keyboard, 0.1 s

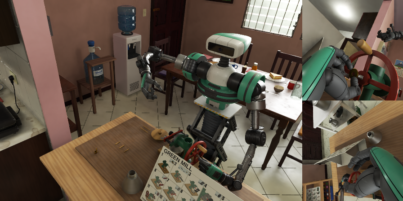R 55 567 1010, 78 23 -59, -59 60 -54, 33, tips 15 23 125, 24 71 125, 6 71 125, -10 40 66, -21 39 59. L 304 886 851, -59 0 81, 63 63 46, 10, tips 17 -29 107, 18 -64 108, 6 -45 64, -10 -42 57, -21 -41 52. Base. Camera 1026, 2 52 85, 100 -4 0

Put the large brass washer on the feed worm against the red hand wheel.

R> x1 L> a1 f1 w2 x10
